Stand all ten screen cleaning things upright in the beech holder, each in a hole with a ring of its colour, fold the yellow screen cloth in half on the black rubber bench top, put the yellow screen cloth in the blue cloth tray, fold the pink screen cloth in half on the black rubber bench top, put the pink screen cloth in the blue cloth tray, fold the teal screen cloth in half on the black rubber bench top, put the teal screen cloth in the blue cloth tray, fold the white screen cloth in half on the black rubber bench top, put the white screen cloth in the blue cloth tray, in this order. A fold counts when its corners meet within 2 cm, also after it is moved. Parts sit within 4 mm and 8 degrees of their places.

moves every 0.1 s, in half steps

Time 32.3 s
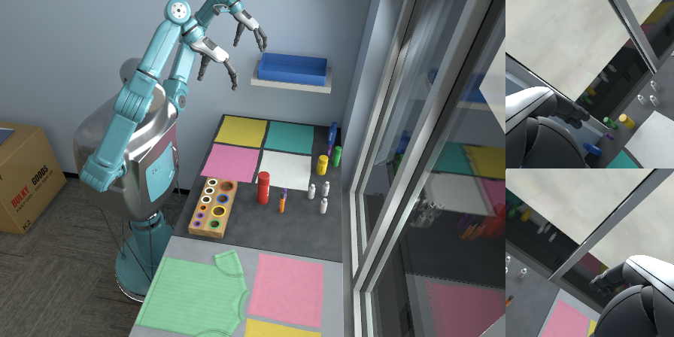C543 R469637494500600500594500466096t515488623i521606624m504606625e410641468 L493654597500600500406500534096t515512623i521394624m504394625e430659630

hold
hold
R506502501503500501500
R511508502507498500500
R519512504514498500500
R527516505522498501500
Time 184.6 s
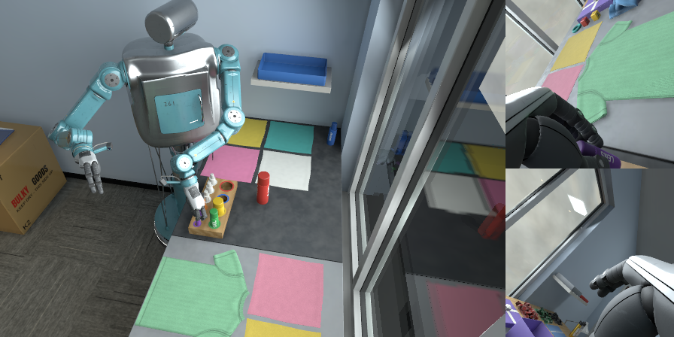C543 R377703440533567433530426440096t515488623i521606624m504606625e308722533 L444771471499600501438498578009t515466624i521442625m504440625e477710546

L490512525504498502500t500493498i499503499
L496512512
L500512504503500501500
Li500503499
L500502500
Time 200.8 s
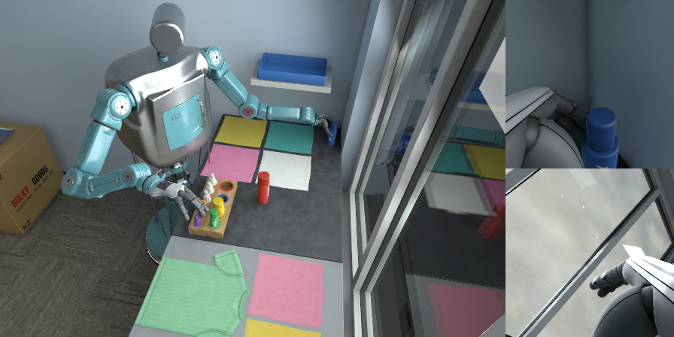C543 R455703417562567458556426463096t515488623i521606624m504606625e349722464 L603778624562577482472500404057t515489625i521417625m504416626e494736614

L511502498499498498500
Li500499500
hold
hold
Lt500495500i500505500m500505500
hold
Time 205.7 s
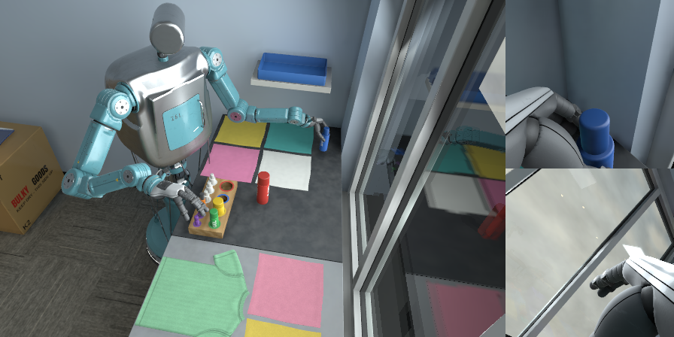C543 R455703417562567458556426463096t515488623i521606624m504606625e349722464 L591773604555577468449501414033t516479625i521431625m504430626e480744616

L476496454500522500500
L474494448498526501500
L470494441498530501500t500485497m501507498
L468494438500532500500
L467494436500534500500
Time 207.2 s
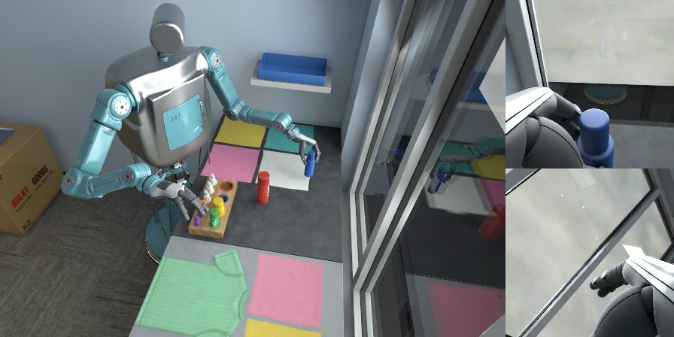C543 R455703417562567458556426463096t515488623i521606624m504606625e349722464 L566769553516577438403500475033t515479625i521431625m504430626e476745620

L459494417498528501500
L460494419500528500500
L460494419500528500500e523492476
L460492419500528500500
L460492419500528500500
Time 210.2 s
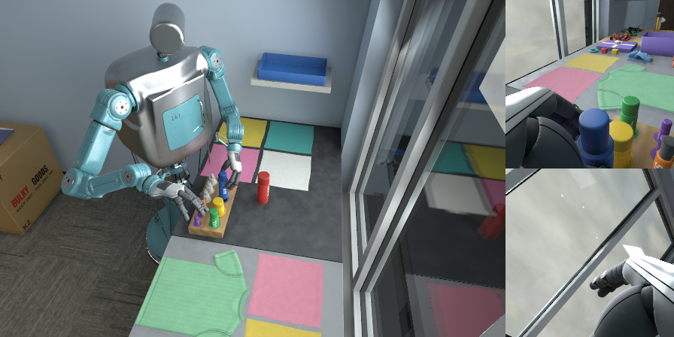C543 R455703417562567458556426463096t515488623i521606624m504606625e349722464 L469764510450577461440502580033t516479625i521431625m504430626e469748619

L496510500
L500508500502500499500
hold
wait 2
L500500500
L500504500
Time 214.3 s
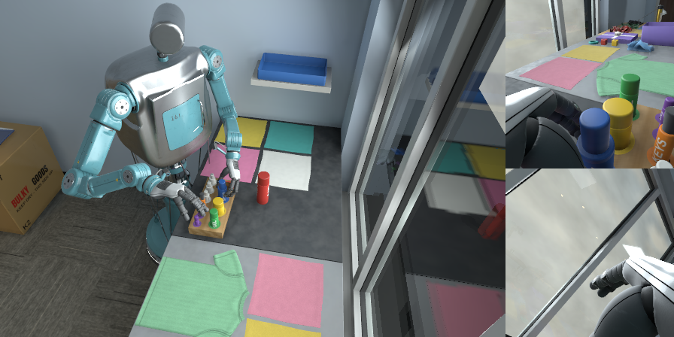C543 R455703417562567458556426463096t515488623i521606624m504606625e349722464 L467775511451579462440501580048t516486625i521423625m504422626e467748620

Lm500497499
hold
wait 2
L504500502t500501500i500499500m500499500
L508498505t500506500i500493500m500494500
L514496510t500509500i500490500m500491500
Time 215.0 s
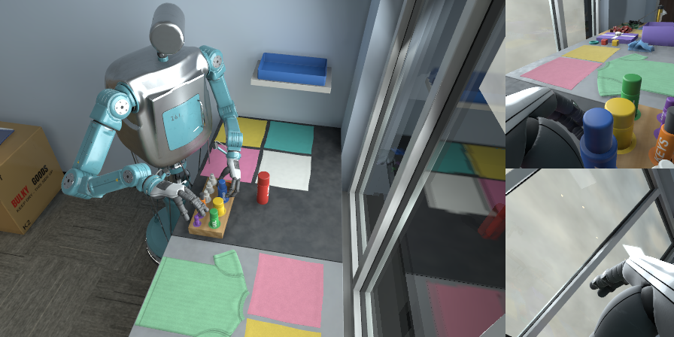C543 R455703417562567458556426463096t515488623i521606624m504606625e349722464 L468775511451579462440501580063t515492625i521414625m504414625e467748621

L521494515
L528492522
L535490530500498500500
L539490539498494501500
L543492549498490501500
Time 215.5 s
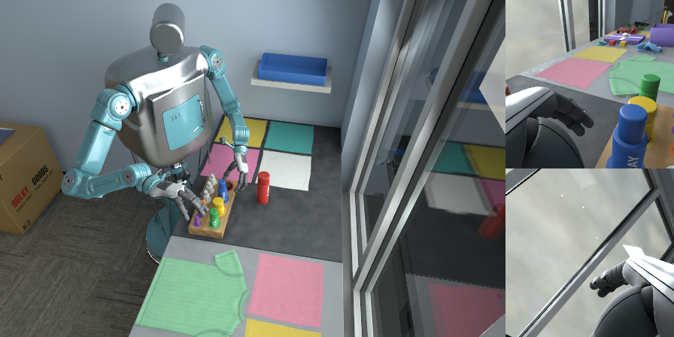C543 R455703417562567458556426463096t515488623i521606624m504606625e349722464 L476773518452578461438501579075t515498625i521408625m504408625e472745628

L546492561499486503500
L547492567499480503500
L549492571499478503500
L553494566499476503500
L560496550499474503500
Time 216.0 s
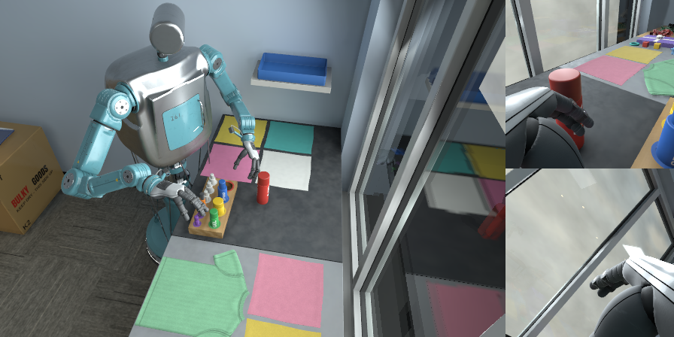C543 R455703417562567458556426463096t515488623i521606624m504606625e349722464 L490771536459577451424500565075t515498625i521408625m504408625e471740645

L567498531498470501500
L573500518500470500500
L573502511500470500500
L566502503500472500500
L556502495500476500500
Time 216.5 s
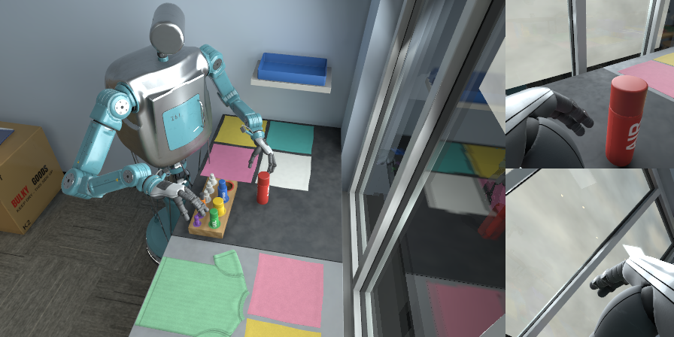C543 R455703417562567458556426463096t515488623i521606624m504606625e349722464 L508771540472576442410500543075t515498625i521408625m504408625e467740645

L544502487502482499500
L534504479502486499500
L522506474500488500500
L514506474500492500500
L510504482
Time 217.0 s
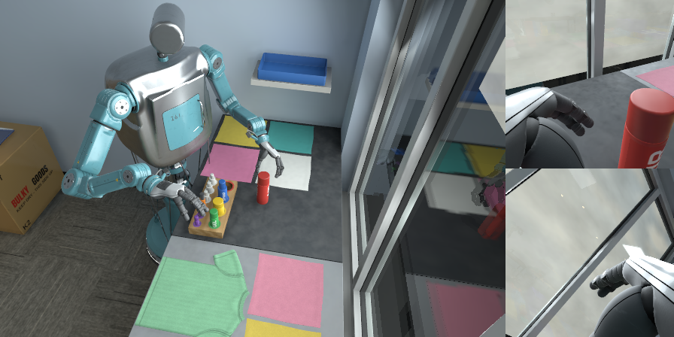C543 R455703417562567458556426463096t515488623i521606624m504606625e349722464 L516772535478576439406500533075t515498625i521408625m504408625e466745636

L507502489500498500500
L503500493499498498500
hold
hold
hold
L499500498t500498500i500503500m500503500
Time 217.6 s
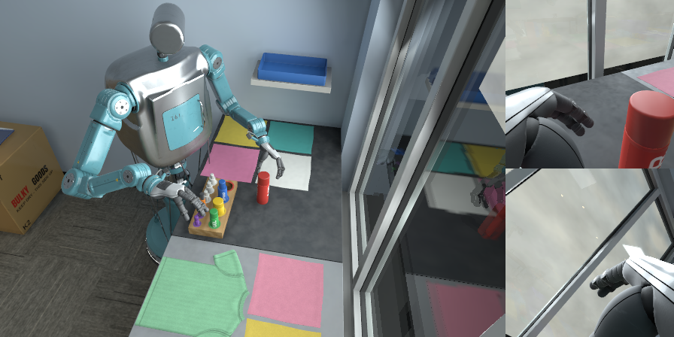C543 R455703417562567458556426463096t515488623i521606624m504606625e349722464 L516772534480576439405501532075t515498625i521408625m504408625e466745634

L498500497t500499500i500502500m500501500
L496500490t500494500i500505500m500503500
L495502484t500501500i500501500m500501500
L491502478t500495500i500504500m500503500
L489502471t500500499i499500500m500501500
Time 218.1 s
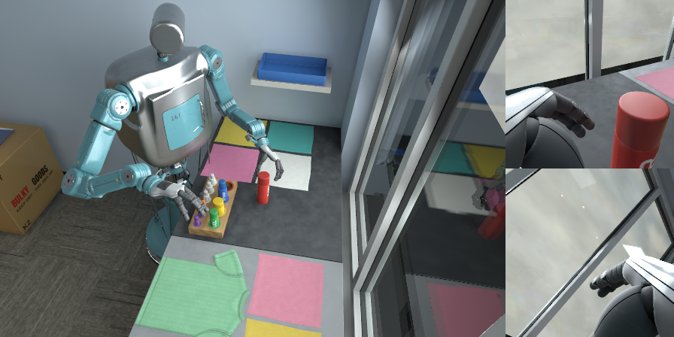C543 R455703417562567458556426463096t515488623i521606624m504606625e349722464 L515772530479576439405500532068t515495625i521412625m504411625e465746631

L488502465t500499500
L486502464501500502500t500501500i500499500
L486502466
L488502470
L489502476
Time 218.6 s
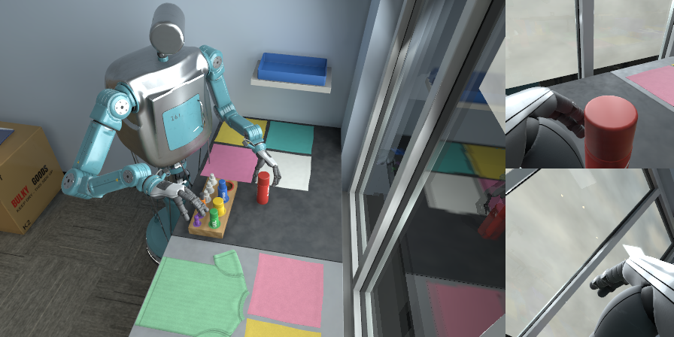C543 R455703417562567458556426463096t515488623i521606624m504606625e349722464 L512773521479577439405500532068t515495625i521412625m504412625e464748622

L493502481
L496502486
L497500492500498500500
L498500497
hold
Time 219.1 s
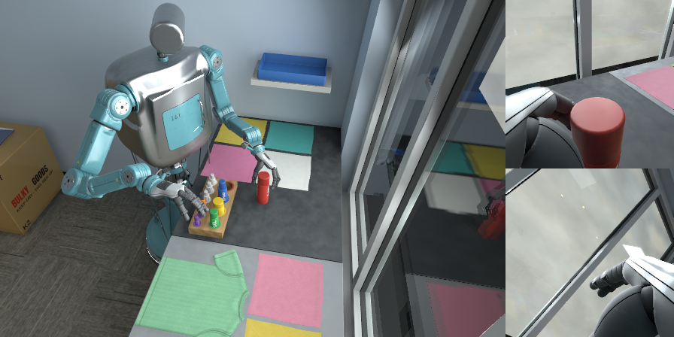C543 R455703417562567458556426463096t515488623i521606624m504606625e349722464 L511773518480577439405500532068t515495625i521412625m504412625e463749619

hold
L499500498t500498500i500503500m500503500
Lt500496500i500505500m500505500
Lt500496500i500505500
Lt500496500i500505500m500505500
Lt500496500i500505500m500505500
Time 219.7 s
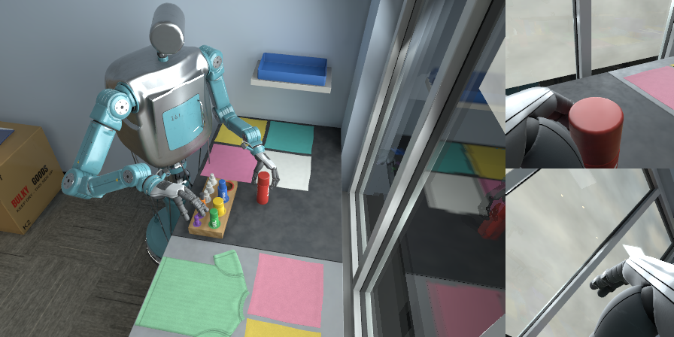C543 R455703417562567458556426463096t515488623i521606624m504606625e349722464 L511773518479577439405500532059t515491625i521417625m504417625e462749619

Lt500496500i500505500m500505500
Lt500496500i500505500m500505500
Lt500496500i500505500m500505500
Lt500496500i500505500m500505500
Lt500501500i500505500m500499500
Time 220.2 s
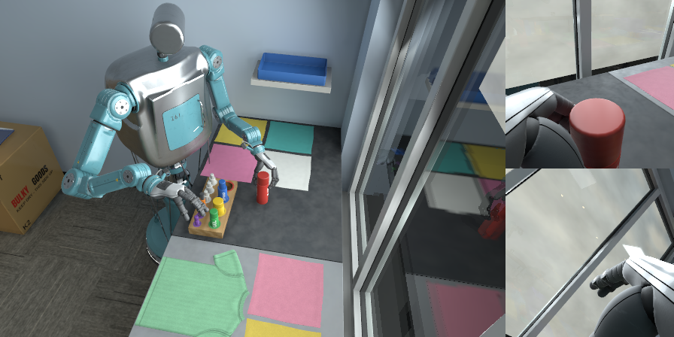C543 R455703417562567458556426463096t515488623i521606624m504606625e349722464 L511773518479577439405500532048t515487625i521424625m504423625e462749619

L499500498t500497500i500502500m500501500
Lt500490499i500504499m500502499
Lt501483498i500508499m500505499
Lt501483498i500509498m500505499
Lt501483497i499511498m500507499
hold
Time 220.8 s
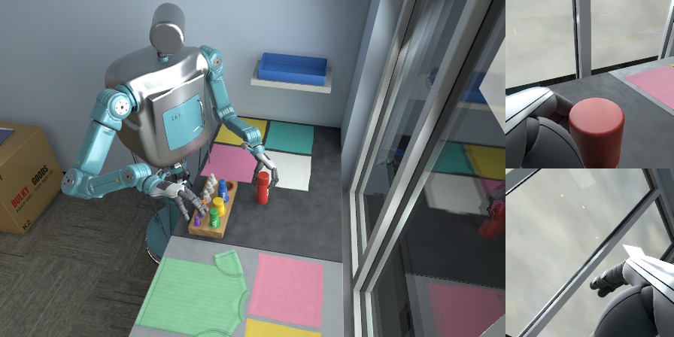C543 R455703417562567458556426463096t515488623i521606624m504606625e349722464 L511773518479577439405500532045t515485624i521425625m504423625e462749618

hold
L501498502i500511498
L501494502
L500488500
L497482499500502500500
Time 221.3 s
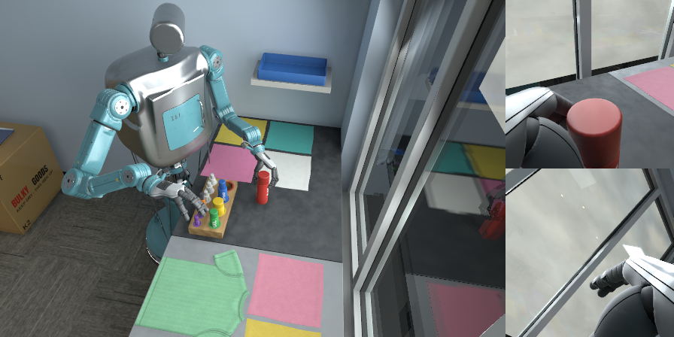C543 R455703417562567458556426463096t515488623i521606624m504606625e349722464 L511772518479577439405500532045t515485624i521425625m504424625e463749618

L494476502
L492472505500504500500
L485468507500508500500
L481468507499510498500
L481470507499510498500
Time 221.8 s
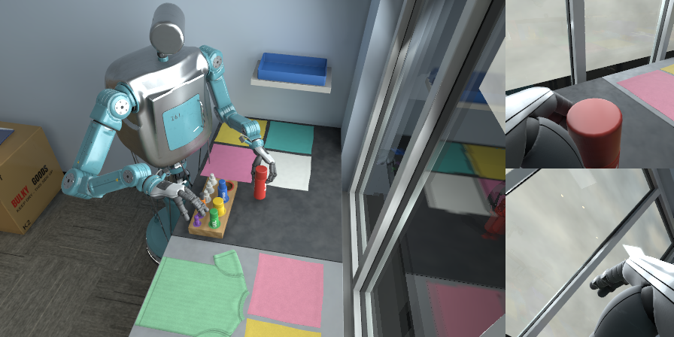C543 R455703417562567458556426463096t515488623i521606624m504606625e349722464 L507765519477577440407500536045t515485624i521425625m504424625e464749620

L484474508500508500500e516494514
L486478504500506500500
L489482505500506500500
L492488503
L497492502
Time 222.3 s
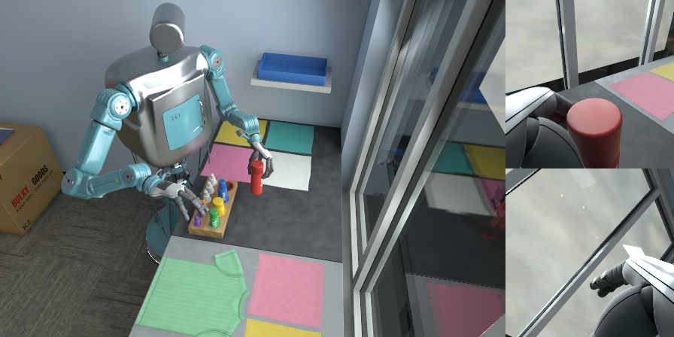C543 R455703417562567458556426463096t515488623i521606624m504606625e349722464 L504760520474577442409500542045t515485624i521425625m504424625e467748623

L498496501
hold
hold
L496500500500502500500
L492500503500504500500
L489498505500508500500
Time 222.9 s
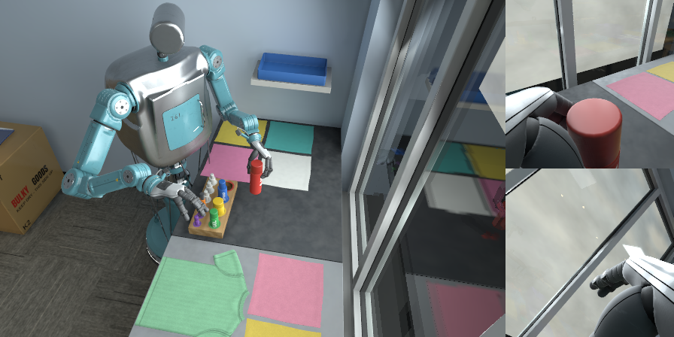C543 R455703417562567458556426463096t515488623i521606624m504606625e349722464 L503759521473577442410500543045t515485624i521425625m504424625e467748623

L484498508500510500500
L475498509500514500500
L467498511500518500500
L460496516501520502500
L455496519499524503500
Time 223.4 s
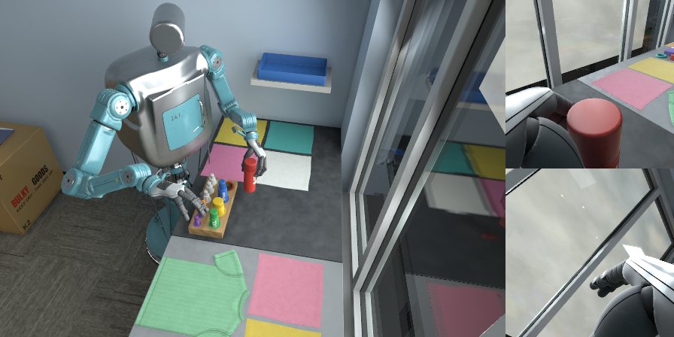C543 R455703417562567458556426463096t515488623i521606624m504606625e349722464 L495759523465577446416500555045t515485624i521425625m504424625e468746628

L448496519500526500500
L444498519500526500500
L441498519500524500500
L441500516502520499500
L445502514502514499500
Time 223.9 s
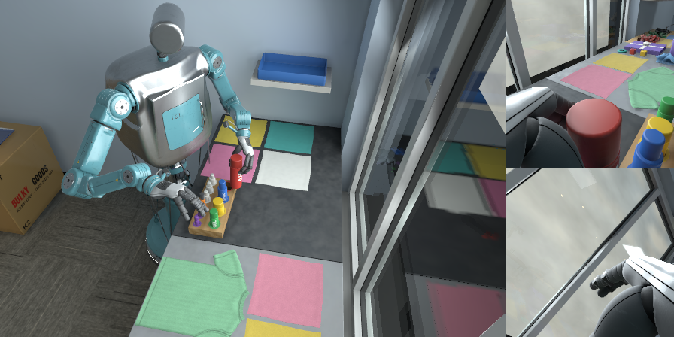C543 R455703417562567458556426463096t515488623i521606624m504606625e349722464 L480759528455577455430500571045t515485624i521425625m504424625e469744635

L453504511502510499500
L462504507502508499500
L473506505502506499500
L485508502
L494508502
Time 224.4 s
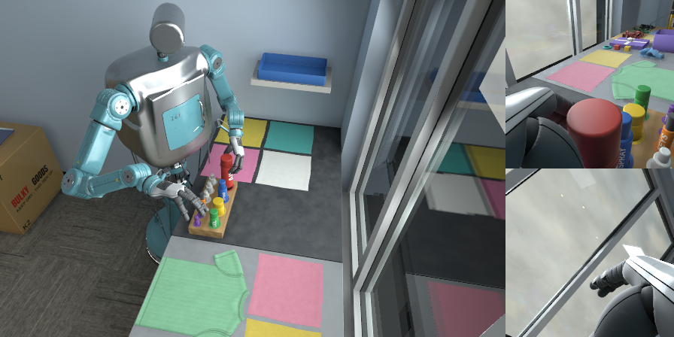C543 R455703417562567458556426463096t515488623i521606624m504606625e349722464 L471760530453578459434500576045t515485624i521425625m504424625e466744637

L498506501
hold
hold
hold
L502500499
L502502499502500499500
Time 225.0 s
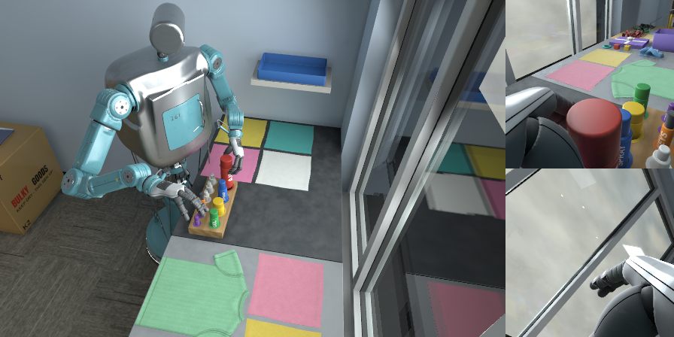C543 R455703417562567458556426463096t515488623i521606624m504606625e349722464 L471761530453578459435500576045t515485624i521425625m504424625e466744638

L500504500
L499506498502500499500
L500508500
L500510500
L500510500
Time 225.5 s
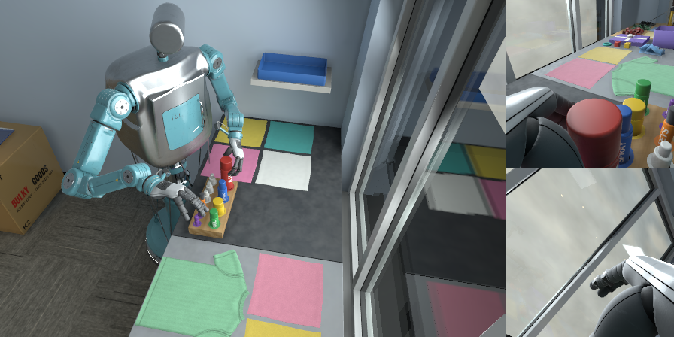C543 R455703417562567458556426463096t515488623i521606624m504606625e349722464 L471764530453579460435499576045t515485624i521425625m504424625e465744637

L500510500
L500510500
L500510500
L500510500
L500510500
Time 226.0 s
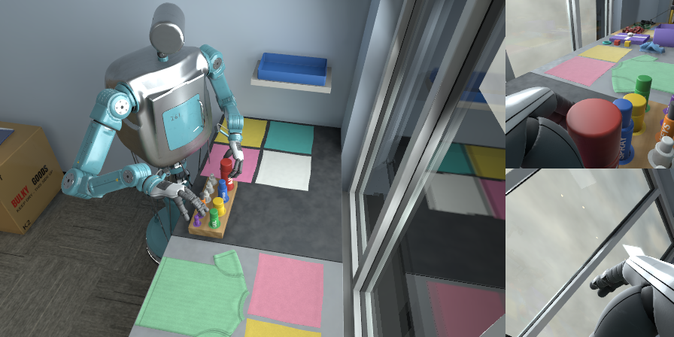C543 R455703417562567458556426463096t515488623i521606624m504606625e349722464 L471766530453579460435499576045t515485624i521425625m504424625e465744638

L501510502
L501510502
L500512500
L500512500
L500510500
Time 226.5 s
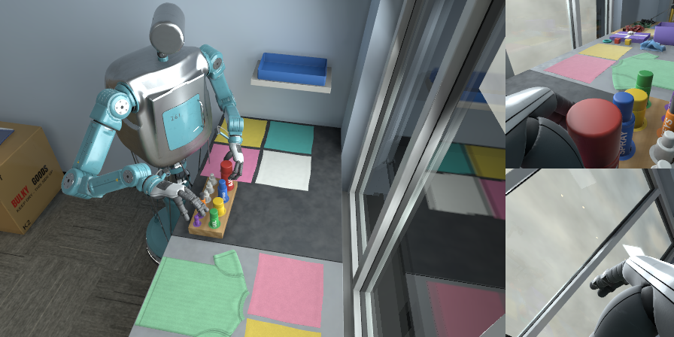C543 R455703417562567458556426463096t515488623i521606624m504606625e349722464 L471769530453579460435499576045t515485624i521425625m504424625e464744638

L500510500
L500510500
L500510500
L500498500
hold
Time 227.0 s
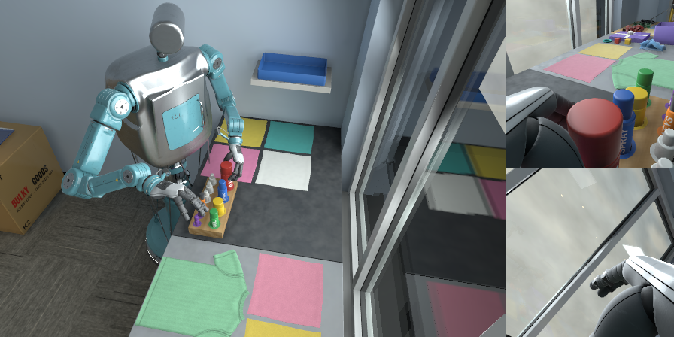C543 R455703417562567458556426463096t515488623i521606624m504606625e349722464 L471770530453579460435499576045t516485624i521425625m504424625e464744639

hold
L500500500
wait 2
Lt501487499i499509499
Lt500495500i500503500m500502500
Lt500501500i500499500m500499500
Lm500498500
Lt500501500i500498500m500498500
Lt500502500i500498500m500497500
Lt500505500i500493500m500494500
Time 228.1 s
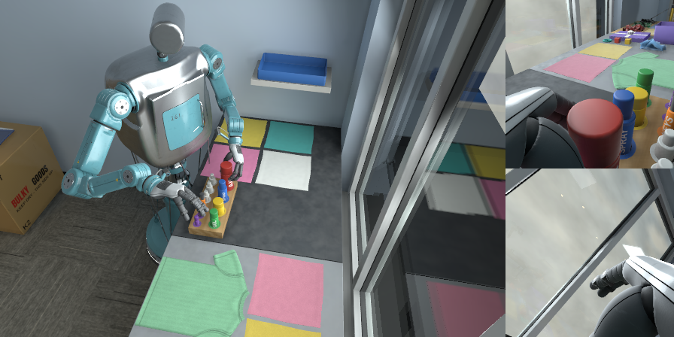C543 R455703417562567458556426463096t515488623i521606624m504606625e349722464 L471770530453579460435499576050t515488624i521423625m504422626e464744638

Lt500509500i500489500m500490500
Lt500506500
hold
hold
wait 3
R501502502501500502500t500505501i500495501m500495500 L502500503
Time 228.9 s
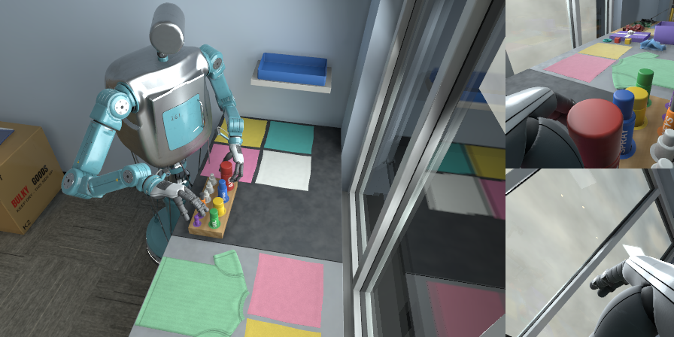C543 R455703417562567458556426463096t515488623i521606624m504606625e349722464 L471770530453579460435499576067t515495624i521412625m504412625e464744638

R502506503502498503500t500510501i500490501m500489500 L505500504
R505512508503496505500t500511501i500488501m500488500 L510500508
R507520512504496507500t500512500i500488500m500488500 L515498512
R511526517505496511500t500512500i500489500m500488500 L521496518
R513532520507494515500t500512500i500489500m500488500 L526496522
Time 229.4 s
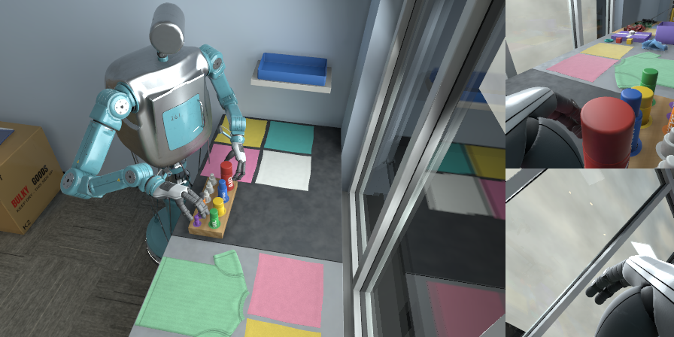C543 R456707419559571461560429462075t515501624i521591626m504592625e349720463 L473770532453579460435500576067t515495624i521412625m504412625e466742641

R518538524509490518500t500513500i500488500m500488500 L530496526
R519544526510490520500t500504500i500499500m500499500 L534494528
R518546529511490521500t500512499i500494499m500497499 L535494525503500498500
R518544529512490519500t500501500i500497500m500496500 L536492520504498495500
R519540526511490517500t500503500m500495500 L535492511506496491500
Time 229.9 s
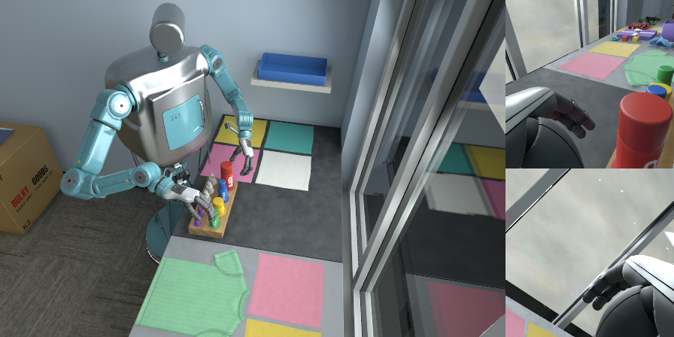C543 R460719427548584473575445463047t515517624i521579625m504581625e352718460 L483768539455580461434499575067t515495624i521412625m504412625e472737647

R517538523510492515500i500500501m500499500 L532490501511494488500
R513534520508492516500t500510499i500494499m500499499 L528490492515494483500
R513532520507492515500t500501500i500499500m500499500 L526490486517494482500
R513530520509494514500t500504499i500496499m500497500 L526490486517494482500
R515532519509494514500t500495501i500502501m500499501 L526488486517492482500
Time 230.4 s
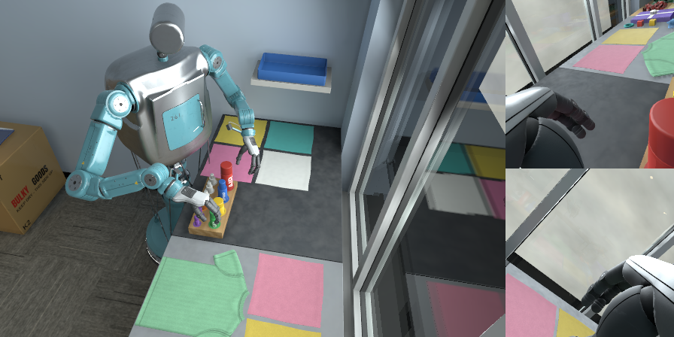C543 R463728433537591483584459465041t515520624i521575625m504577625e357718458 L491766538468590470430499571067t515495624i521412625m504412625e476740640

R513530518506494513500i500502500 L526490486518492479500
R512528519506494513500 L525490484516492480500
R511526517506494510500t500499500 L524492485515494483500
R510522512505494508500 L520492487513496487500
R508518509505496508500 L515494490510496489500
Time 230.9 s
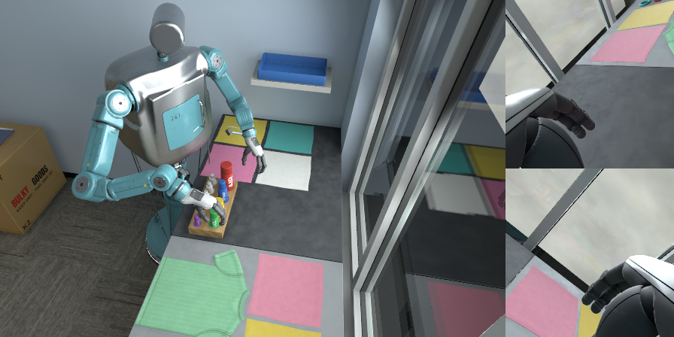C543 R466735438529595489589469467045t515517625i521577625m504577626e362719458 L497764535483597482426500567067t515495624i521412625m504412625e480742628

R505514508504498507500 L512496493509496492500
R504508507502498503500 L507498496506498494500
R502506503 L505498497502498496500
R501504502
R500502500501500502500 L500500500502500499500
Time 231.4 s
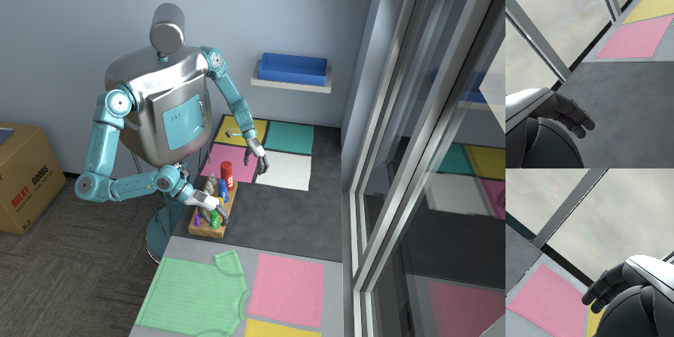C543 R467738440525596491591474468045t515517625i521577625m504577626e364719458 L500763534489598487424500565067t515495624i521412625m504412625e481742625

R500500500 L500500500
hold
hold
B500500502
B499499506
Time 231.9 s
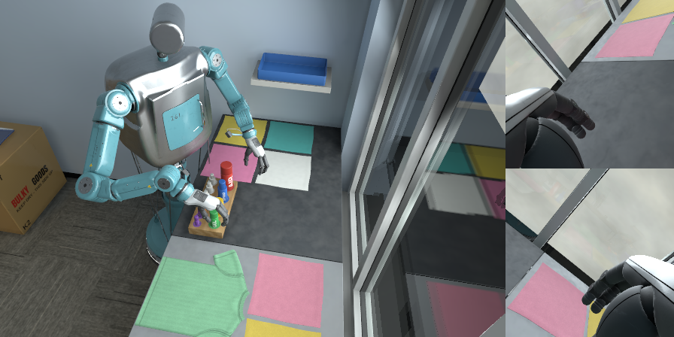C543 R467738440524597492591474469045t515517625i521577625m504577626e364719457 L500763534489599487424500565067t515495624i521412625m504412625e481742625

B498498513
B497497520
B496497527
B496496534
B495495540
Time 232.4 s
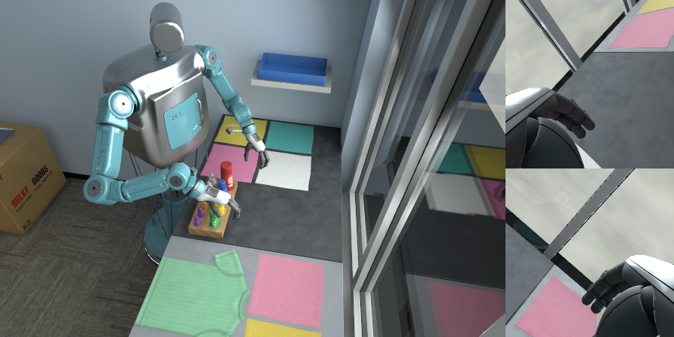C543 R478738447525597494594474478045t515517625i521577625m504577626e372719454 L501763544490599486418500557067t515495624i521412625m504412625e474742631

B494494546
B493493551
B493492557
B492492562
B491492566
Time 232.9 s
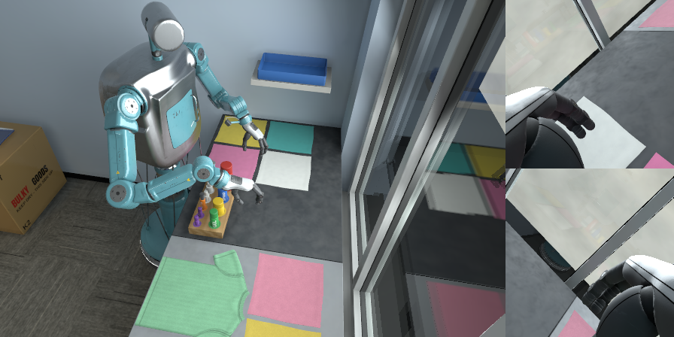C543 R495738462525597499597475496045t515517625i521577625m504577626e391719450 L500763562493599485409500541067t515495624i521412625m504412625e455742643

B491491570
B491490574
B490489577
B490489579
B490489581
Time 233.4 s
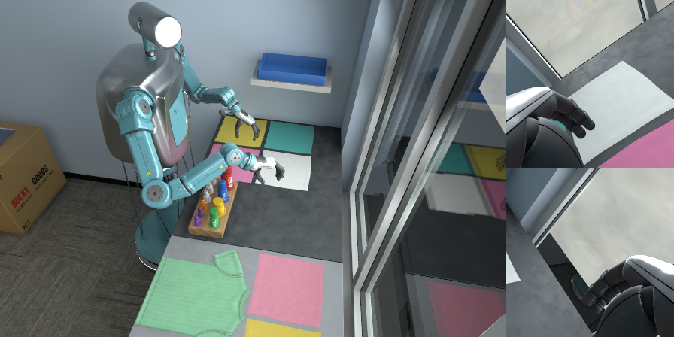C543 R517738495525597507593475526045t515517625i521577625m504577626e419719450 L490763592498599483401500510067t515495624i521412625m504412625e426742654

B489489583
B489489583
B489489583
B490489583
B490489582
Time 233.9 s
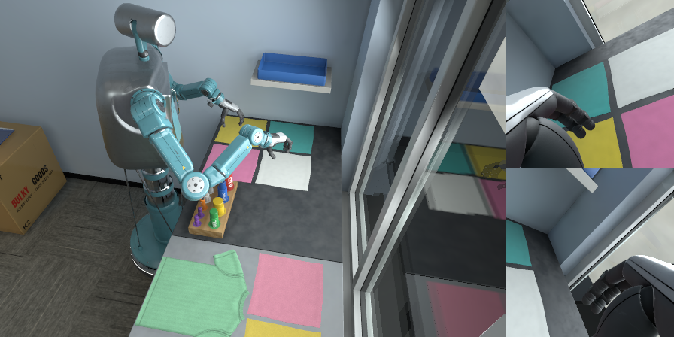C543 R527738534521597514580475554045t515517625i521577625m504577626e448719460 L471763617504599483402500478067t515495624i521412625m504412625e390742656

B490489580
B490490578
B490490576
B491490573
B491491569
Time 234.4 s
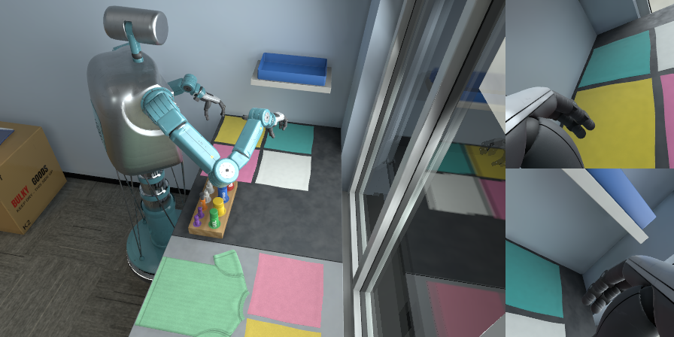C543 R526738567517597519563475573045t515517625i521577625m504577626e472719477 L450763632508599485412500453067t515495624i521412625m504412625e359742647

B492492564
B492492559
B493493554
B493494549
B494494543
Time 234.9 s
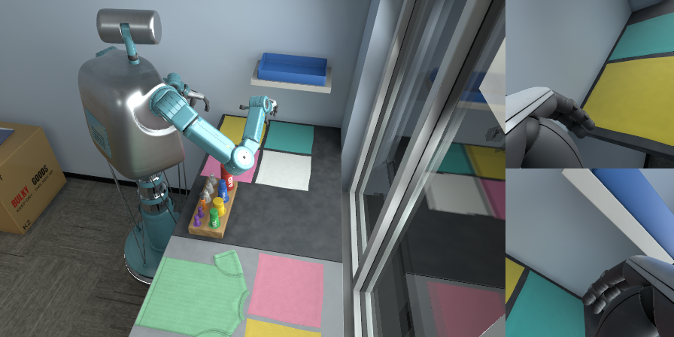C543 R517738595511597523544475586045t515517625i521577625m504577626e485719494 L428763641511599487425500434067t515495624i521412625m504412625e338742635

B495495537
B496496531
B497497524
B498498517
B499499511
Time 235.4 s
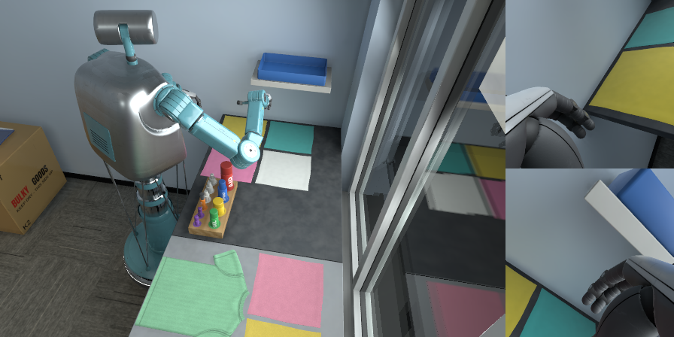C543 R512738606509597524535474590045t515517625i521577625m504577626e490719504 L419763643512599489432500427067t515495624i521412625m504412625e328742627

hold
hold
hold
hold
R500504500 L502502499t500496500i500503500m500503500
R499508503 L506504498t500490500i500509500m500509500
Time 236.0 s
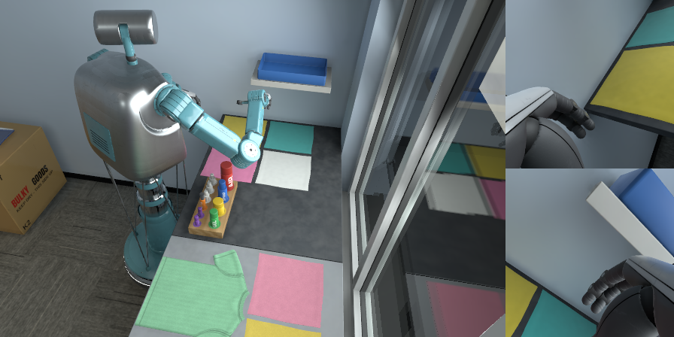C543 R512738606509597524535474590045t515517625i521577625m504577626e491719504 L419764643512599489432500427067t515495624i521413625m504412626e328743627

R498514504498498501500 L511506495501500502500t500497500i500502500m500501500
R497520507496498500500 L515508493t500488499i499507499m500504499
R496528509496496500500 L522512491501500502500t500498500i500503500m500503500
R496536512496496500500 L529516489503498501500t500496500i500505500m500505500
R494544513495496503500 L534520486504498502500t500499500i500503500m500505500
